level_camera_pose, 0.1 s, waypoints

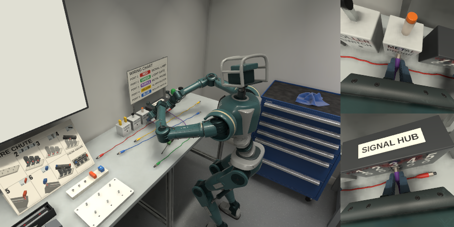R -49 871 1515, -50 78 37, 60 0 80, 13. L -163 872 1364, -50 78 38, 60 -1 80, 13. Base. Camera 1774, 0 52 86, 100 0 0
R488718629450578537560500580013 L459718591450578538560499580013 B500500500

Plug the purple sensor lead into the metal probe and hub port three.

R488718629450578537560500580027 L460718591450578538560499580027 B499500500
